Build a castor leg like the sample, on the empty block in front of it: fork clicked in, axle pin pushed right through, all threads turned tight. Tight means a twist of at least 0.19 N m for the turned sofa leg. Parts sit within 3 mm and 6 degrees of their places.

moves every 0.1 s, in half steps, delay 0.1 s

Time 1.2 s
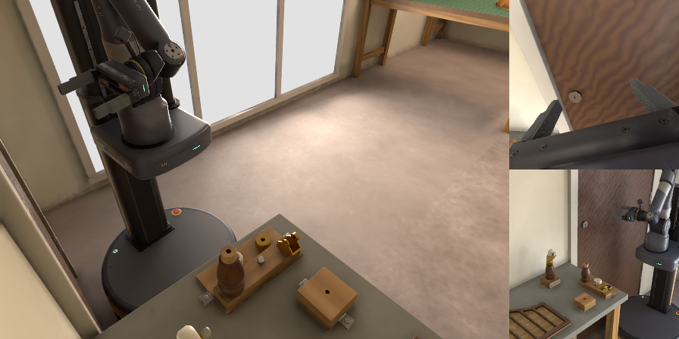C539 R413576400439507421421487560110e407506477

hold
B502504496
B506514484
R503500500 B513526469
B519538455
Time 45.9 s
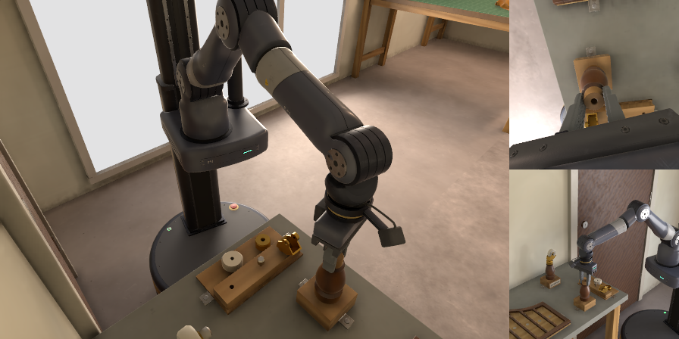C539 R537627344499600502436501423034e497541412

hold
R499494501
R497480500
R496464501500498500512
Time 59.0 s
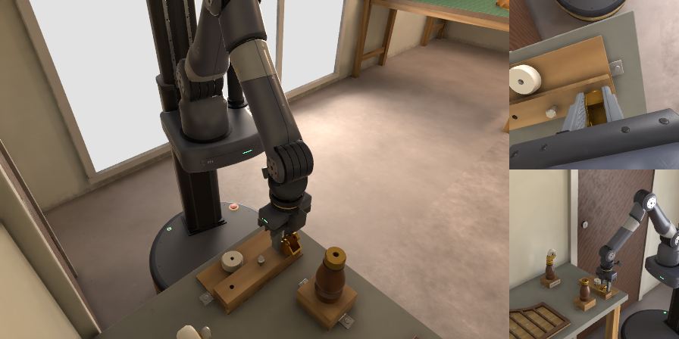C539 R516651374498600504575499566027e490529421

R504422493494528497500
R507426487496558499500
R511436483499586499500
R512448479499598499500
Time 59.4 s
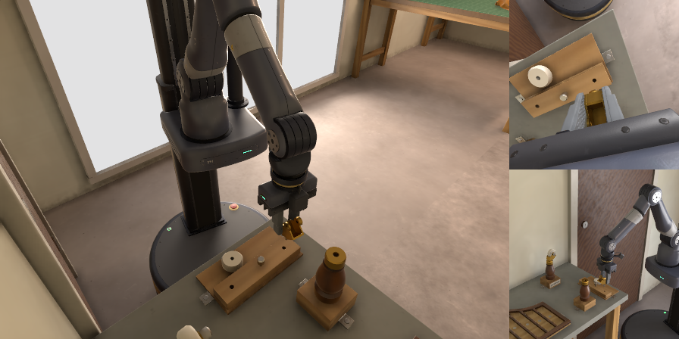C539 R517636373499600502589500546027e487522428

R512456479500600500500
R515458476503604500500
R517460474503604500500
R517464472500602500500
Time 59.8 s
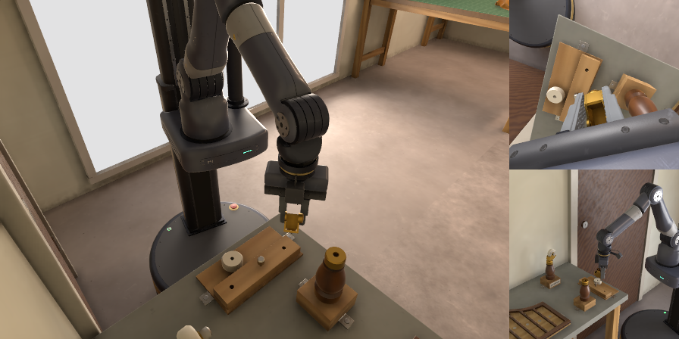C539 R521626368499600502596501473027e486522429

R518466470499602501500
R519468469500602503500
R521470467501602501500
R522472466500604503500
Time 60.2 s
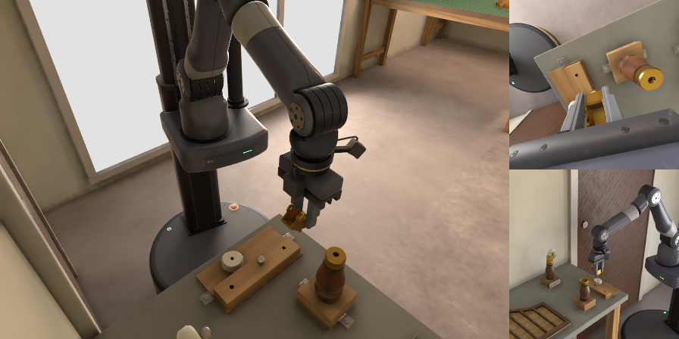C539 R525619361498600503551504414027e488524426

R521472464500604503500
R524474464499602501500
R524478462499600501500
R526480459499592501500
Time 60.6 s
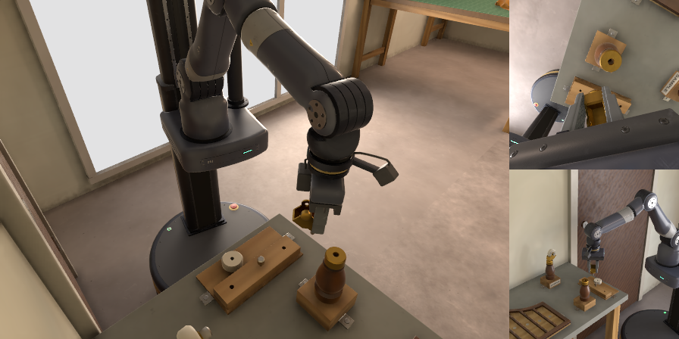C539 R530613353498600505476504403027e491530421

R528484454497580500500
R525494463496552499500
R517504474496526499500
R507504487497510500500
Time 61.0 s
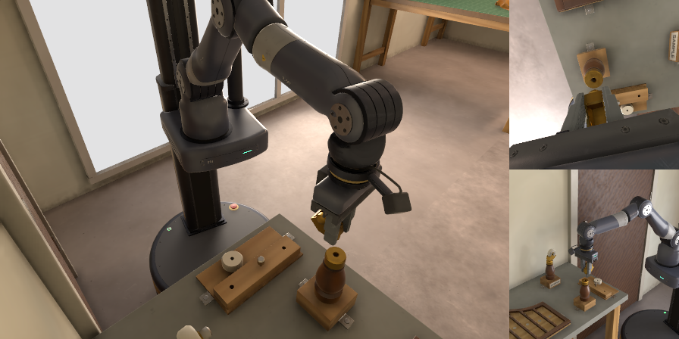C539 R537611344499600504428502431027e495538414

hold
R499498501
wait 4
R497498503
hold
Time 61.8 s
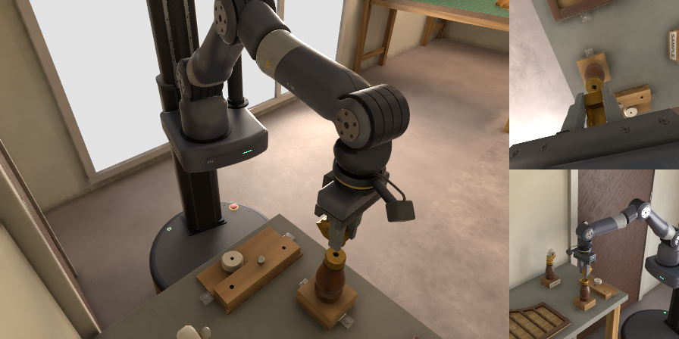C539 R538612342499600503425501434027e496540413

hold
hold
R500508500
R501518501503500500500
R500524503
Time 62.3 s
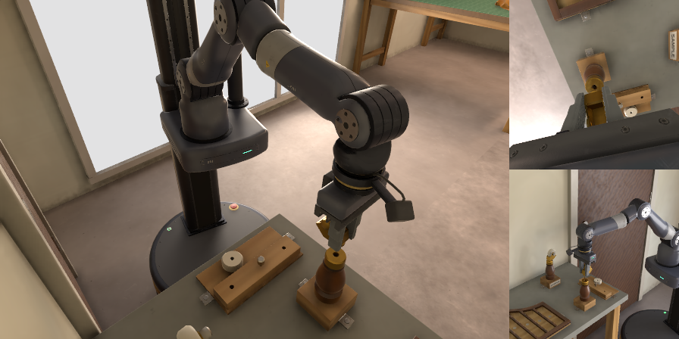C539 R538613342499600502425501434027e496540413

R499524501
R499524501
R499522501
R499518501
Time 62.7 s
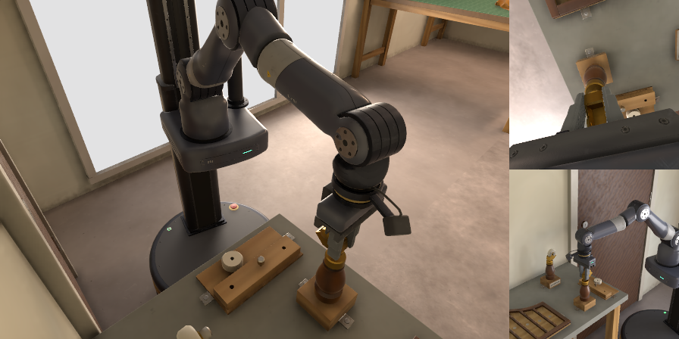C539 R538618342499600504425502434027e497542412

R499514501
R499516501
R499522501
R499528501
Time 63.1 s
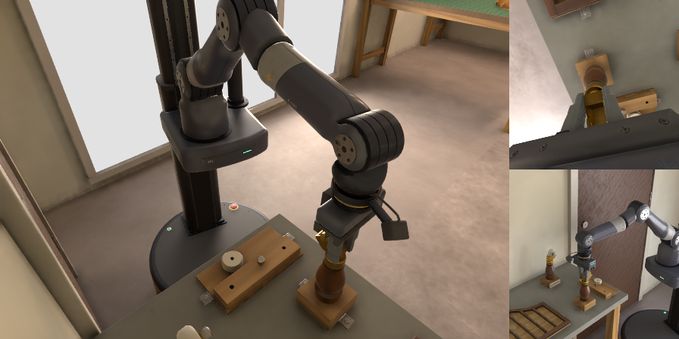C539 R538620342499600503425502434027e497542411

R499530501
hold
hold
R499522501
R499514501
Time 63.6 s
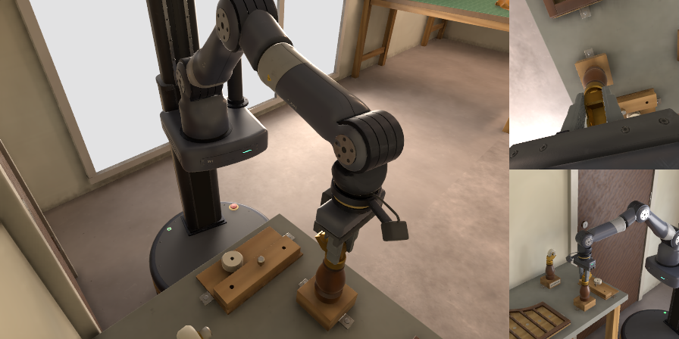C539 R538620342499600503425501434027e497542411

R499508501
R499500501
R499496501
R499494501
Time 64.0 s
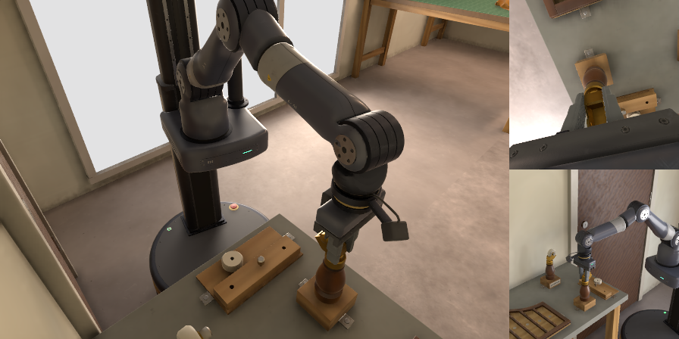C539 R538620342499600503425501434027e497542412

hold
hold
R499496501
R499498501500500500525
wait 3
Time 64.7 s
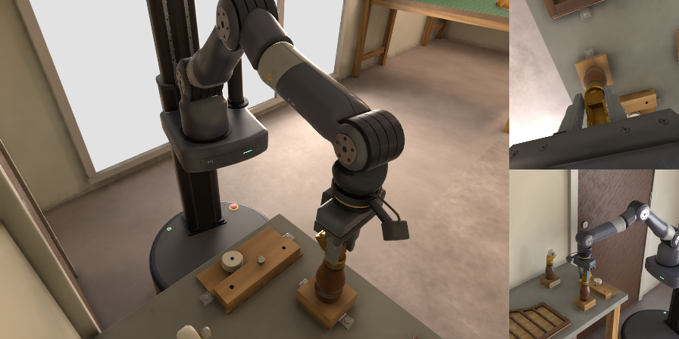C539 R538620342499600503425501434037e497542412

hold
hold
R497496503
R499478501
R497456500
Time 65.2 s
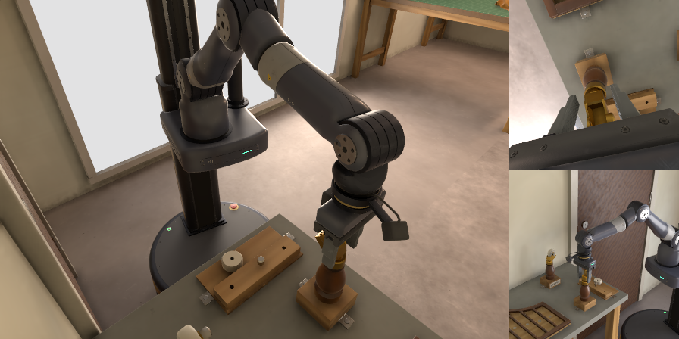C539 R538620342499600503425501434052e497542412

R497440500
R494434503500500497516
R486442511501498493500
R472454523503494486500
